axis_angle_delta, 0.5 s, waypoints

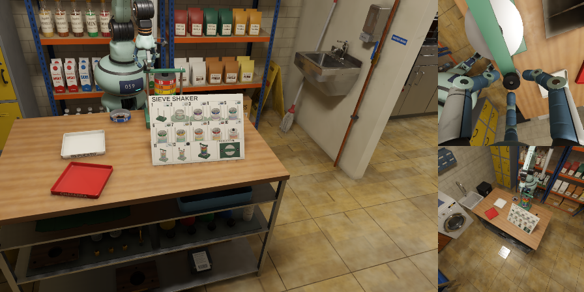R 425 -37 310, -1 0 -100, 35 -94 -1, 46, tips 0 -31 147, 27 15 147, -27 16 146. Base. Camera 1791 -581 879, -66 49 -57, 55 83 8

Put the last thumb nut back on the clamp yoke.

position: 0.8 1.9 4.4; rotation: 0.00 -0.03 1.00 5.2; gripper: 4.7; thumb: 0.0 0.0 0.0; index: 0.0 0.0 0.0; middle: 0.0 0.0 0.0
base: 0.0 0.0 0.0
